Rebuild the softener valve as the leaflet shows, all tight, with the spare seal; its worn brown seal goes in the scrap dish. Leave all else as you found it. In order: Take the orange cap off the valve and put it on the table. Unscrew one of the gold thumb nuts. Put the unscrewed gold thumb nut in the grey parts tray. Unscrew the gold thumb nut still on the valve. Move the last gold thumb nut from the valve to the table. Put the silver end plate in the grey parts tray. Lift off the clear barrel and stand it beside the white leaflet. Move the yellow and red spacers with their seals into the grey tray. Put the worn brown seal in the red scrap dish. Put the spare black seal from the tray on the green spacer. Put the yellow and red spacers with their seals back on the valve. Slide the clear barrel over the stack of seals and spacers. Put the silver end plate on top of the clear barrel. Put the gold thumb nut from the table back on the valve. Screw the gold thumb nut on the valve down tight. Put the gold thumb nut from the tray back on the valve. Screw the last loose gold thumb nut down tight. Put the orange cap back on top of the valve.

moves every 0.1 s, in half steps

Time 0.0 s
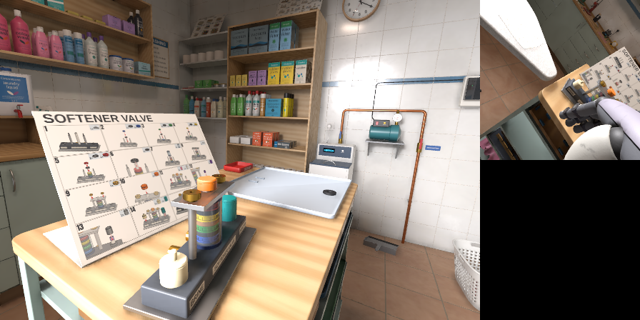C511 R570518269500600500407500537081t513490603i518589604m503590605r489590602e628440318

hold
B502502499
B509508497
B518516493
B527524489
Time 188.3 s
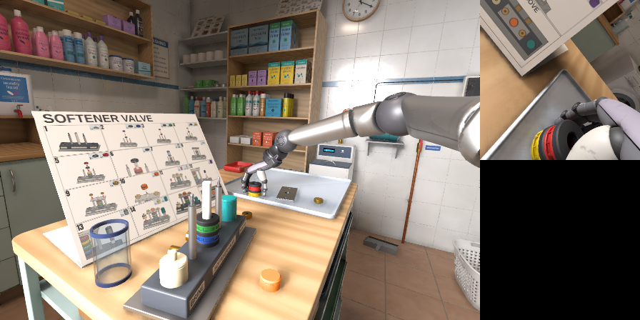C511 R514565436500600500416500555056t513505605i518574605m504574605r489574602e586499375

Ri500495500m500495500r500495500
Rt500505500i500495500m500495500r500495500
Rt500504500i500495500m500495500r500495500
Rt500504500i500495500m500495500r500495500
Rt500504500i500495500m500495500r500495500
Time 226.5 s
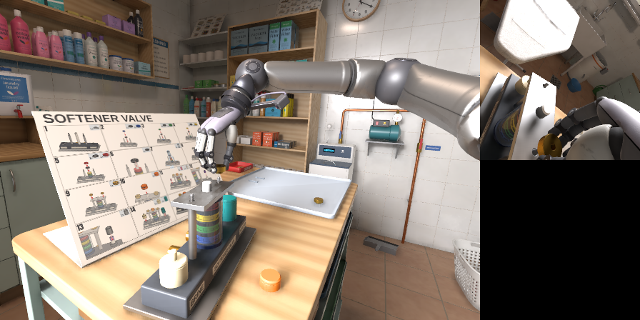C511 R491526359500600500428500431019t512523604i518555606m503554605r490548602e579483372

hold
R500502496
R500508496
R500514496
R500516496
R500514498
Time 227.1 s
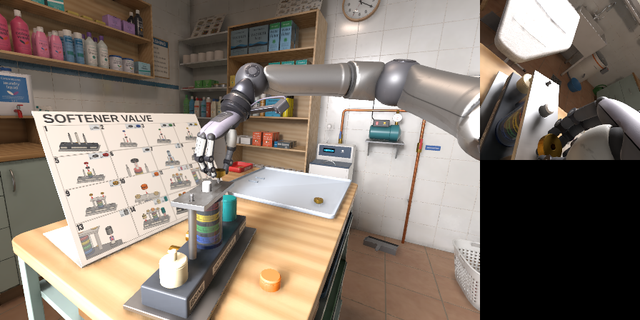C511 R491528359500600500428500431019t512523604i518555606m503554605r490548602e579484372

R500512498500506500500
R500508498500544500500
R500504498500586500500
R498500498500614502500e551468487
R498498498500622502500
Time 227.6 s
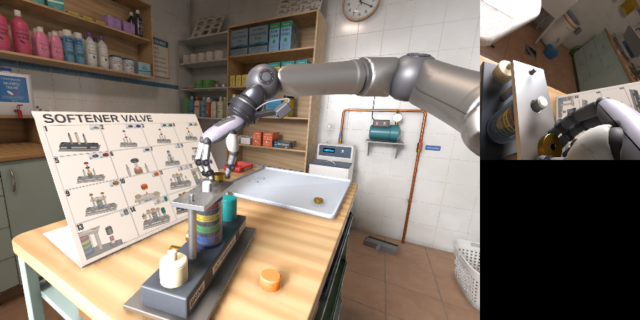C511 R491530359501600501408501462019t512523605i518555606m503553605r490548602e585481371

R498498498500620502500
R498498498500620502500t503515496m500497499e493424461
R498498498500624502500
R498500500500630502500
R498500500500636502500e418418435
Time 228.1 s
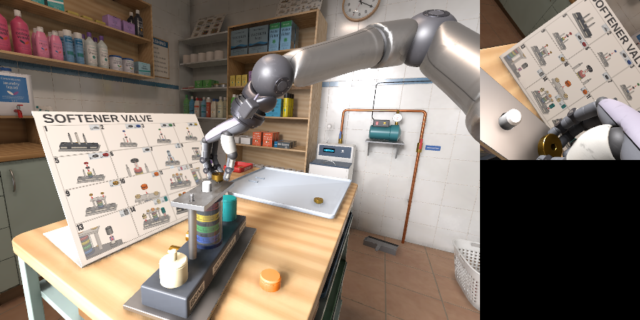C511 R491530359501600500416501554019t512523605i518555606m503554605r490548602e583466363

R498500500500642502500
R498500500500644502500
R498500502502644500500e383464428
R498500502502644500500
R498500500500644500500e389504446
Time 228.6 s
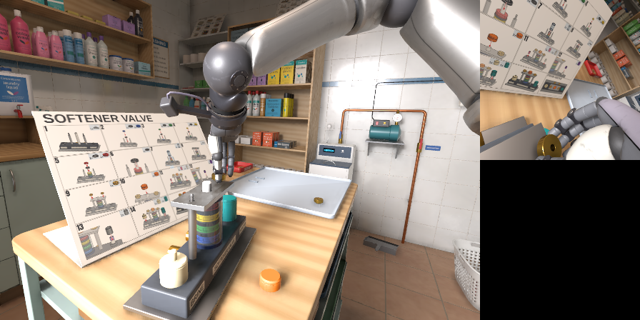C511 R491530359500600500502500600019t513522605i518554605m503553605r490548602e561455348

R500500500500644500500
R500500500500636500500t502512497i500494498m500498499e411530470
R500500498500598498500t501504500i500498500m500499500
Rt501499500i500501500m500501500r500501500
R500500498498520500500t501498500i500502500m500502500r500503500
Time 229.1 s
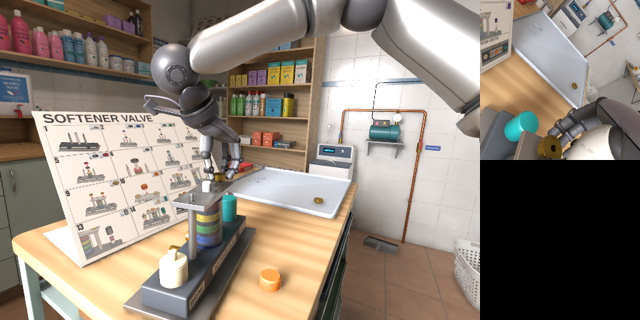C511 R491530359500600501568499573022t511520605i518555606m503554605r490549602e545459342

Rt501497500i500503500m500503500r500504500
R500500498t501496500i500504500m500504500r500505500
Rt501494500i500507500m500507500r500513500
Rt501497500m500506500r500511500
hold
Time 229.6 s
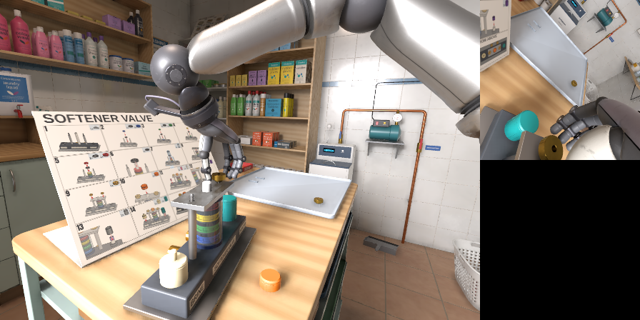C511 R491530359500600500569500572035t513515605i518562605m503562605r489562602e545459342

Rr500503500
hold
Rm500501500
R500498498500494500500
R500498498500458500500
R500498498500418500500e550478516
R502498498502384500500
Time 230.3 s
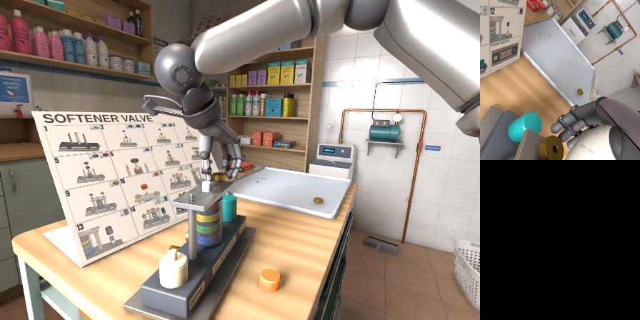C511 R490530359500600500555500584036t513515605i518563605m503563605r489563602e548457342

R502498496502372500500e590480540
R502498496500368500500
R500498496500368500500
R500498496500366500500e610524565
R502498496500366500500
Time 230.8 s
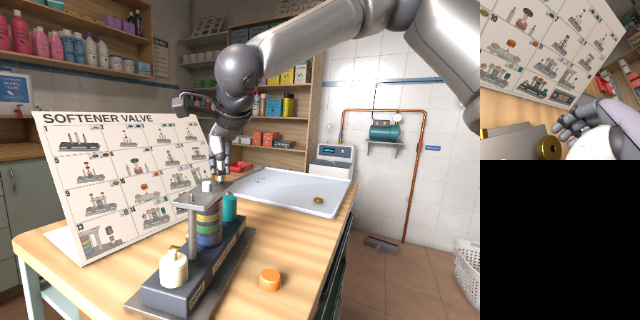C511 R491530359500600500465500594036t513515605i518563605m503563605r489563602e567456352

R502500496500368500500
R502500496500368502500e596576568
R500500496500372502500
R500498498500374502500e557594559
R500498500502378502500
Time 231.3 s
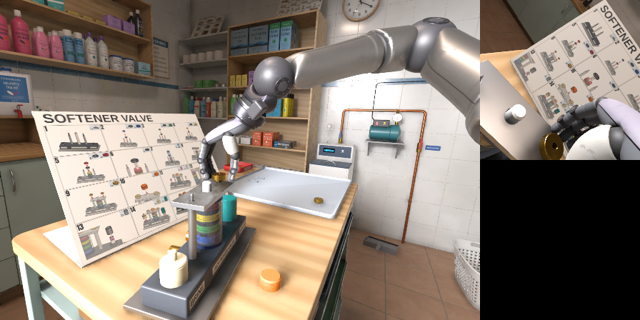C511 R491530359501600499404501528036t513515605i518563605m503563605r489563602e586470365

R500498500502378502500e510586543
R500500500500376502500
R500498500500372500500
R500498500500368502500
R498498496500366502500
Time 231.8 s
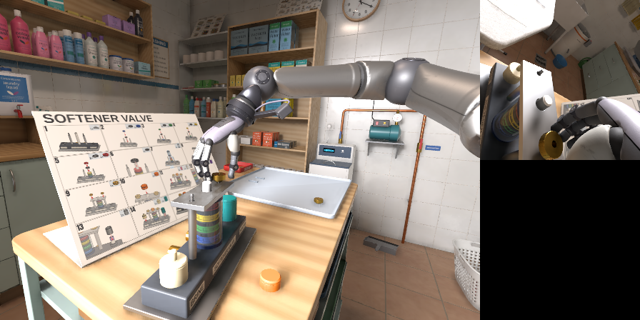C511 R491530359501600501418501443036t513515605i518563605m503563605r489563602e582483372

R498498496498364502500
R498498496498364500500t500502500i500499500m500499500r500499500e388516488
R500498496498366500500t500507500i500494500m500495500r500495500
R500498496500366500500
R500498496500394500500t500506500i500494500m500495500r500495500
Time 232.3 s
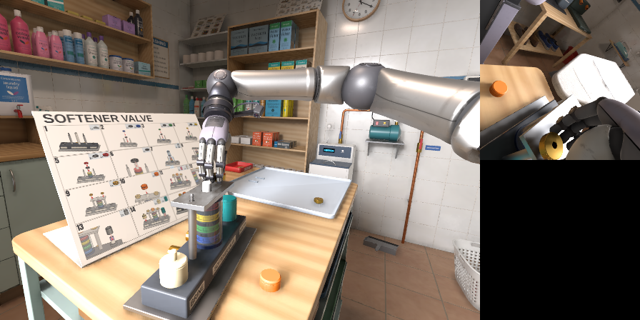C511 R491530359500600500499500400027t513520605i518559606m503560605r489560602e560486369

R500498496500434500500t500506500i500494500m500495500r500495500
Rt500505500i500499500m500495500r500495500
Rt500500499m500495500r500495500
Rm500495500r500495500
Rt500507499i500494499m501499500r500495500
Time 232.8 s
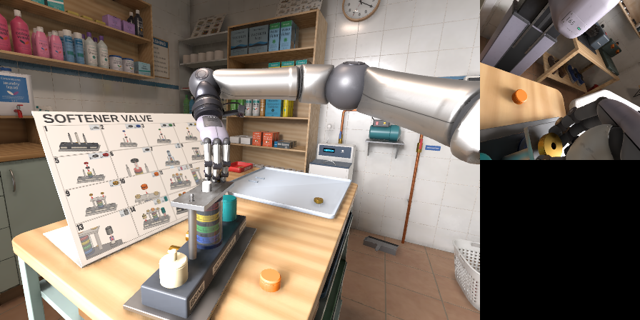C511 R491530359500600499528500404021t513522605i518558606m503554606r489553602e553486367

Rt500512498i500492498m501499499
Rt501514497i500491498m501498499
Rm500497498
hold
hold
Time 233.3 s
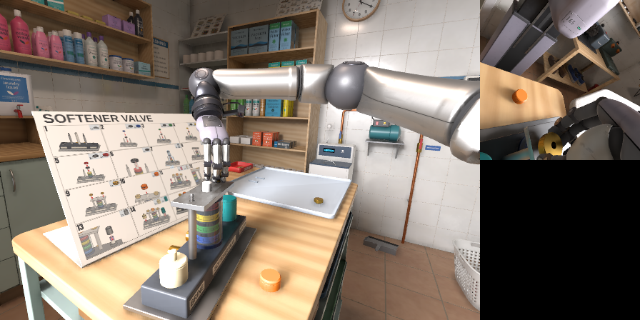C511 R491530359500600500528500404019t513524605i518557606m503555605r490549602e553486367

R502500498500544500500t501513497i499491498
R502500498500588500500
R502498498500626500500
R502498498500636500500t503514496i499490497m500496499e621494527
R500500496500640500500t504515495i499489496m500495498
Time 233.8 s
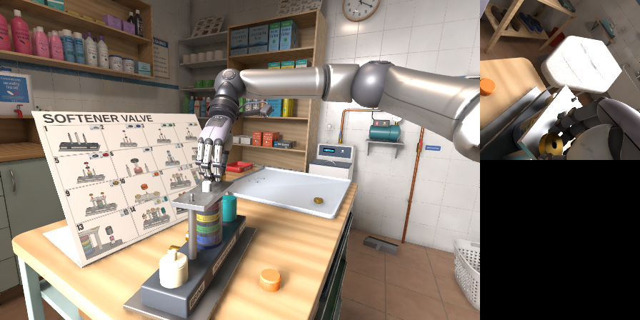C511 R491530359501600501471501404018t511525605i518557606m503555605r489549602e567485371

R500500496500640502500
R500500496498638502500t504515495e598486499
R500498496498634504500
R498498496498626504500
R498498496498618502500e528446475
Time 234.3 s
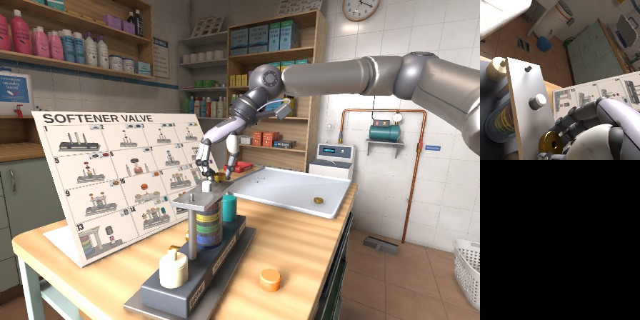C511 R491530359501600501402501478018t513525605i518557605m503554604r489549602e586481371

R498498496498612502500
R498498496500612502500e485428463
R498498496500618502500
R496498498500624500500
R496498498500632500500e414420435
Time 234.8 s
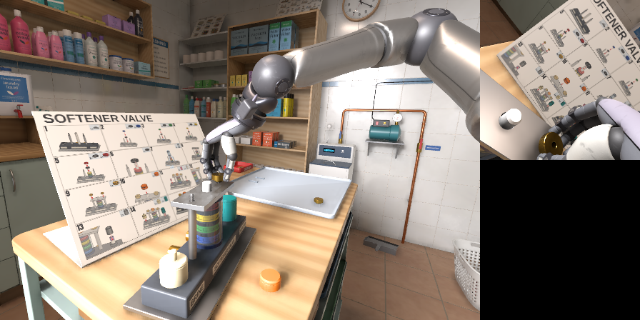C511 R491530359501600499418501557018t513525605i518557605m503554604r489549602e583465363

R496498500502638500500
R496500500502642500500e387448428
R498498500502642500500
R498500500502642500500e386486436
R498500500502642500500
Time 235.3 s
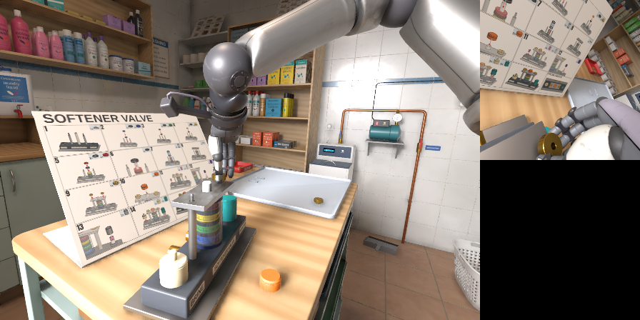C511 R491530359500600499493501600018t513523605i518555605m503553604r489549602e561455348

R498500500502642500500e396520457
R498498500502634498500t503513497i500494499m501498500
R500500500500598498500t501505499i500498500m500499500
Rt501499500i500501500m500501500r500501500
Rt502498500i500503500m500502500r500503500
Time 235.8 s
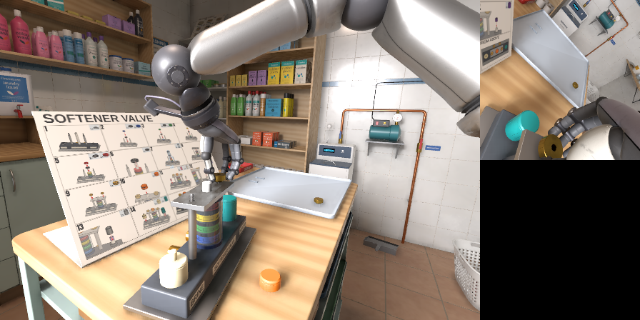C511 R491530359499600501568500573021t510521605i518556605m503554605r489550602e545458342

R500500498t502497500i500504500m500503500r500504500
Rt502497500i500505500m500505500r500505500
Rt502494499i500505500m500507500r500511500
Rt501495499r500511500
Rt500498499
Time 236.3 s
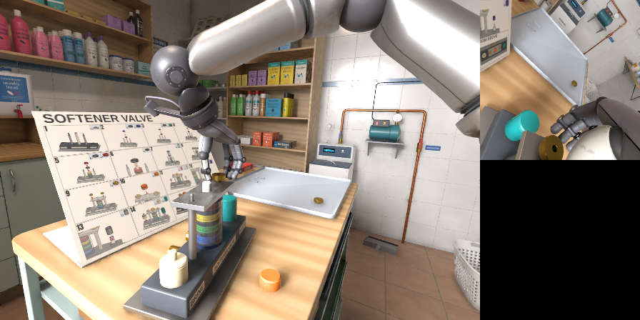C511 R491531359500600500569500572035t513514604i518562605m503562605r489562602e545459341

hold
R500498498500494500500t500501500
R500498498500458500500m501501500e525490510
R502498498500418500500
R502498496500386500500e575476530
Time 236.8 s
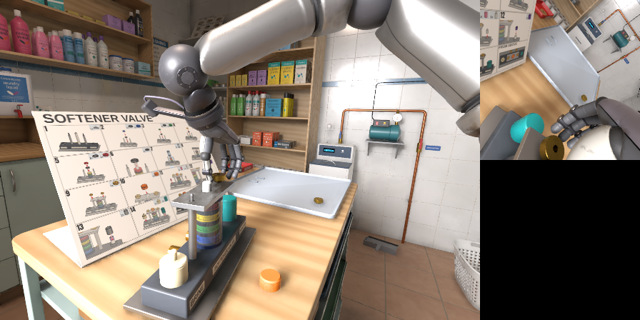C511 R491531359500600500547500588035t513515604i518563605m504563605r489564602e548457343

R502498496500372500500
R502498496500368500500e599492550
R500498496500366500500
R502498496500366500500e610524567
R502498496500368500500
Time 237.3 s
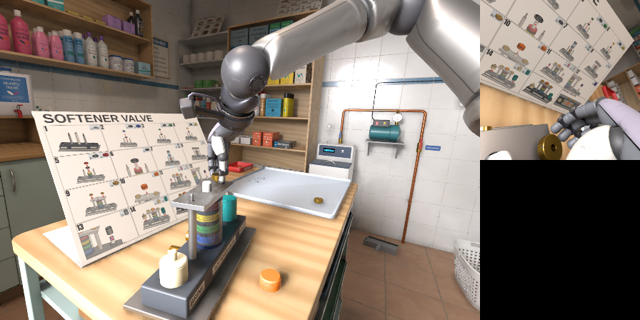C511 R491531359501600499456501590035t513515604i518563605m504563605r489564602e567456352

R502498496500368502500
R502498496500368502500e596574568
R500498498500372502500
R500500498502374502500e557594557
R500500500502378502500
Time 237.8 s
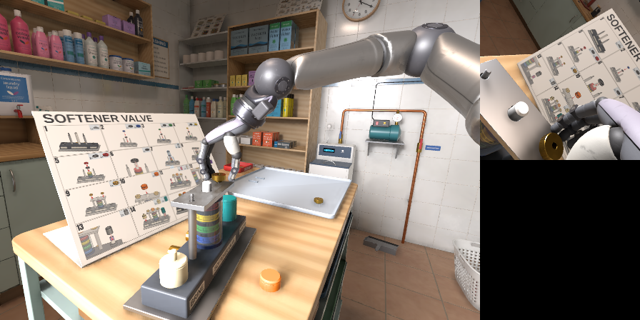C511 R491531358501600499402501519035t513515604i518563605m504563605r489564602e586470365

R500500500502378502500
R500498500500376502500
R500498500500372502500
R500498498500368502500e437542518
R500498498500366502500
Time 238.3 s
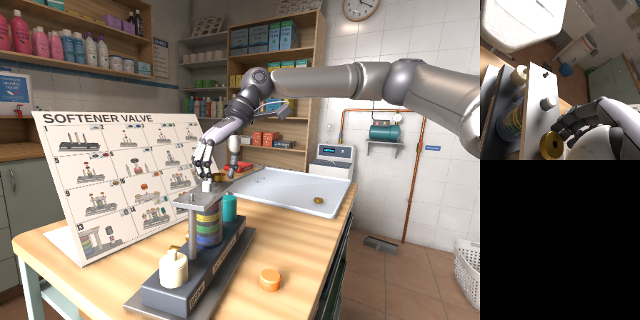C511 R491531359501600501424501436035t513515604i518563605m504563605r489564602e582483372

R500498496498364500500
R498498496498364500500i500499500r500499500
R498498496498366500500t500505500i500495500m500496500r500495500
R498498498500366502500
R500498498500392500500i500495500m500496500r500495500
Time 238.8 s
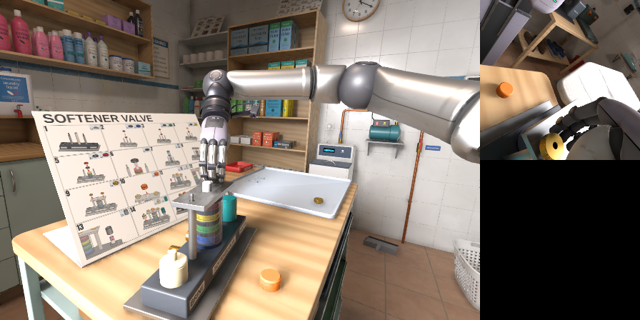C511 R491530359500600500509500400027t513519604i518558605m504560605r489560602e560486369

R500498496500434500500t500503500i500495500m500496500r500495500
R502498498t500503500i499500500m500496500r500495500
Rm500496501r500495500
Rt500503500m500496500r500495500
Rt500503500m500501500r500495500
